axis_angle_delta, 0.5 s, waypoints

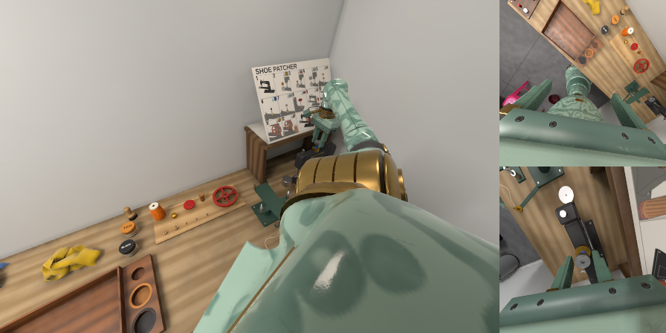R 134 -758 1040, 1 3 -100, 77 -64 -2, 35. L 409 38 1367, 0 0 -100, 0 -100 0, 110. Base. Head -60 42. Camera 85 -73 1450, 37 -64 -67, -87 -50 0

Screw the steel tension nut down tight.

right position: 0.0 0.0 0.1; rotation: -0.01 -0.03 1.00 63.1
left position: 0.1 0.1 0.0; rotation: -0.80 -0.56 -0.21 0.1
base: 0.0 0.0 0.0
head: 0.3 -0.1
